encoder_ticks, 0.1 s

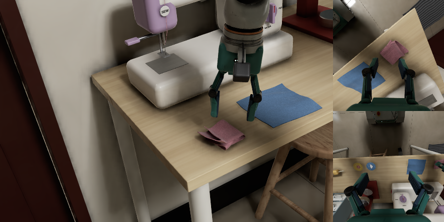R joints -30 51 54 -17 85 33, 550 24 989, 0 0 -100, 0 100 0, 96. L joints 9 56 58 -32 63 -34, 636 340 805, 4 15 -99, 63 77 14, 53. Torso joints 471. Camera 134 689 1214, 77 -33 -54, -47 -87 -13
1702,2630,2664,1852,3021,2428,96,2145,2681,2704,1687,2768,1659,53,471

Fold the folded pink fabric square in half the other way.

1702,2630,2664,1852,3021,2428,96,2164,2684,2673,1749,2786,1358,24,471
